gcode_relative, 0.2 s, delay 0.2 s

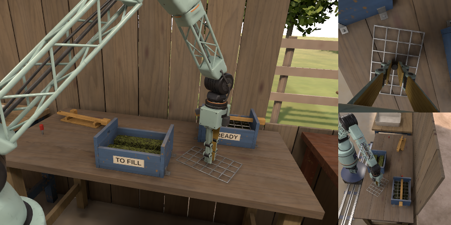R 594 -539 34, 0 -1 -100, 90 -44 0, 21. Base. Camera -301 -507 580, 92 17 -37, 19 -98 4

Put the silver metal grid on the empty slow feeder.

G91 G1 X0.0 Y2.3 Z46.4 A0.0 B0.0 C0.0 S11.6
